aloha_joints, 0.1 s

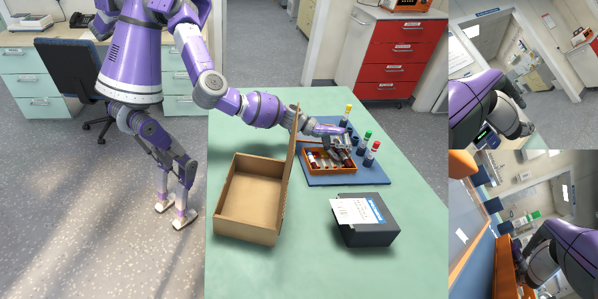R joints -22 47 38 73 -29 -36 69, 156 -824 37, -18 -70 -69, 59 -64 50, 7, tips 14 30 123, 16 59 124, 7 45 63, -10 42 56. L joints 13 54 14 134 21 -60 41, 487 349 243, 57 8 -82, -81 -12 -57, 16, tips 15 -25 124, 15 -68 125, 6 -43 75, -10 -40 66. Torso joints 480. Base. Camera -594 -955 626, 57 50 -65, 66 -75 0
[0.223, 0.941, 0.244, 2.346, 0.366, -1.042, 0.717, 0.16, 0.015, -0.025, 0.124, 0.015, -0.068, 0.125, 0.006, -0.043, 0.075, -0.010, -0.040, 0.066, -0.377, 0.812, 0.665, 1.278, -0.513, -0.620, 1.207, 0.07, 0.014, 0.030, 0.123, 0.016, 0.059, 0.124, 0.007, 0.045, 0.063, -0.010, 0.042, 0.056, 0.480, 0.000, 0.000, 0.000]

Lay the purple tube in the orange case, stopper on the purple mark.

[0.225, 0.942, 0.242, 2.346, 0.367, -1.045, 0.717, 0.16, 0.015, -0.025, 0.124, 0.015, -0.068, 0.126, 0.006, -0.043, 0.075, -0.010, -0.040, 0.066, -0.381, 0.809, 0.669, 1.280, -0.518, -0.617, 1.210, 0.21, 0.016, 0.021, 0.124, 0.015, 0.066, 0.126, 0.007, 0.044, 0.063, -0.010, 0.042, 0.056, 0.480, 0.000, 0.000, 0.000]
